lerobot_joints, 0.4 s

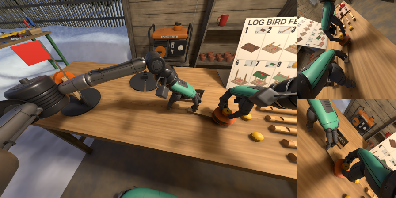R joints 106 80 -84 136 69 -66 45, 471 -203 54, -1 0 -100, 96 28 -1, 20, tips 14 30 124, 23 65 124, 6 64 124, -10 43 56, -22 42 51. L joints 95 33 -77 105 90 -61 -14, 488 -48 28, 1 -2 -100, -14 99 -2, 86, tips 15 4 125, 24 -97 125, 6 -97 126, -10 -40 66, -21 -40 59. Torso joints 124. Base. Head 11 30. Camera 214 18 355, 67 17 -72, 19 -98 -6
{"right_j1.pos": 106.4, "right_j2.pos": 80.0, "right_j3.pos": -84.3, "right_j4.pos": 136.4, "right_j5.pos": 69.1, "right_j6.pos": -66.1, "right_j7.pos": 44.7, "right_grip.pos": 21, "right_thumb_x.pos": 14.2, "right_thumb_y.pos": 29.8, "right_thumb_z.pos": 123.7, "right_index_x.pos": 23.3, "right_index_y.pos": 64.6, "right_index_z.pos": 124.4, "right_middle_x.pos": 5.7, "right_middle_y.pos": 64.4, "right_middle_z.pos": 123.8, "right_ring_x.pos": -10.0, "right_ring_y.pos": 43.2, "right_ring_z.pos": 55.7, "right_little_x.pos": -21.8, "right_little_y.pos": 41.6, "right_little_z.pos": 50.9, "left_j1.pos": 95.0, "left_j2.pos": 33.0, "left_j3.pos": -77.2, "left_j4.pos": 104.8, "left_j5.pos": 90.1, "left_j6.pos": -61.2, "left_j7.pos": -13.8, "left_grip.pos": 90, "left_thumb_x.pos": 15.0, "left_thumb_y.pos": 4.0, "left_thumb_z.pos": 124.5, "left_index_x.pos": 23.9, "left_index_y.pos": -97.5, "left_index_z.pos": 125.3, "left_middle_x.pos": 6.4, "left_middle_y.pos": -96.5, "left_middle_z.pos": 125.8, "left_ring_x.pos": -9.7, "left_ring_y.pos": -40.3, "left_ring_z.pos": 66.3, "left_little_x.pos": -21.5, "left_little_y.pos": -39.6, "left_little_z.pos": 59.2, "t1.pos": 123.9, "forward.pos": 0.0, "left.pos": 0.0, "turn_left.pos": 0.0, "pan.pos": 11.4, "tilt.pos": 29.6}

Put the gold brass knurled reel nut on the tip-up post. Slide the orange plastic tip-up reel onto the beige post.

{"right_j1.pos": 103.5, "right_j2.pos": 80.4, "right_j3.pos": -81.8, "right_j4.pos": 125.5, "right_j5.pos": 97.3, "right_j6.pos": -58.3, "right_j7.pos": -7.1, "right_grip.pos": 28, "right_thumb_x.pos": 14.0, "right_thumb_y.pos": 25.3, "right_thumb_z.pos": 123.2, "right_index_x.pos": 23.4, "right_index_y.pos": 70.3, "right_index_z.pos": 124.5, "right_middle_x.pos": 5.8, "right_middle_y.pos": 70.2, "right_middle_z.pos": 124.1, "right_ring_x.pos": -10.1, "right_ring_y.pos": 43.5, "right_ring_z.pos": 55.5, "right_little_x.pos": -21.3, "right_little_y.pos": 40.7, "right_little_z.pos": 51.5, "left_j1.pos": 95.1, "left_j2.pos": 32.7, "left_j3.pos": -77.7, "left_j4.pos": 104.3, "left_j5.pos": 90.1, "left_j6.pos": -61.9, "left_j7.pos": -13.8, "left_grip.pos": 91, "left_thumb_x.pos": 15.0, "left_thumb_y.pos": 3.8, "left_thumb_z.pos": 124.0, "left_index_x.pos": 24.1, "left_index_y.pos": -98.3, "left_index_z.pos": 124.7, "left_middle_x.pos": 6.3, "left_middle_y.pos": -98.3, "left_middle_z.pos": 126.2, "left_ring_x.pos": -9.7, "left_ring_y.pos": -40.3, "left_ring_z.pos": 66.4, "left_little_x.pos": -21.2, "left_little_y.pos": -39.5, "left_little_z.pos": 58.4, "t1.pos": 123.6, "forward.pos": 0.1, "left.pos": 0.2, "turn_left.pos": 0.0, "pan.pos": 11.3, "tilt.pos": 29.6}
